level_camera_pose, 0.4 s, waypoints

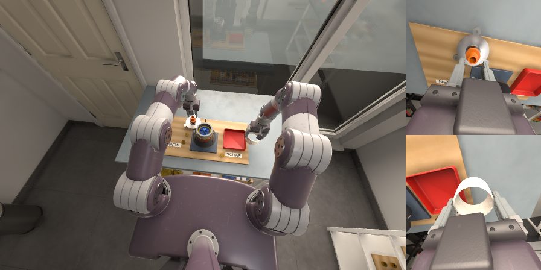R 304 781 439, 0 100 0, 99 0 -13, 84. L -66 771 587, 1 100 1, 99 -1 -13, 40. Base. Head 7 60. Camera 885, 0 87 49, 100 0 0
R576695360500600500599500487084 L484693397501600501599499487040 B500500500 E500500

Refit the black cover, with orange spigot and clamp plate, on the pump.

R576695360500600500599500487074 L483702397500600501599500487040
